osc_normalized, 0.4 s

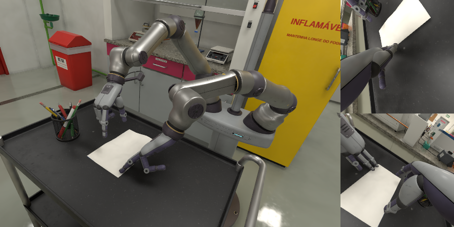R 648 -287 931, -2 16 -99, 99 13 0, 62, tips 19 -5 137, 28 111 138, 5 36 99, -11 31 88. L 687 -48 870, 21 38 -90, -36 89 29, 34, tips 61 -114 82, 34 -160 104, 6 -170 110, -10 -25 88. Camera 1031 157 1340, -75 -42 -51, -54 83 11

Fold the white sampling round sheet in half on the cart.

[-0.051, 0.073, 0.018, -0.039, -0.042, 0.430, -0.17, 0.000, 0.000, 0.000, 0.000, 0.000, 0.000, 0.000, 0.000, 0.000, 0.000, 0.000, 0.000, 0.000, 0.000, 0.000, 0.000, 0.000, 0.000, 0.36, 0.000, 0.000, 0.000, 0.000, 0.000, 0.000, 0.000, 0.000, 0.000, 0.000, 0.000, 0.000]
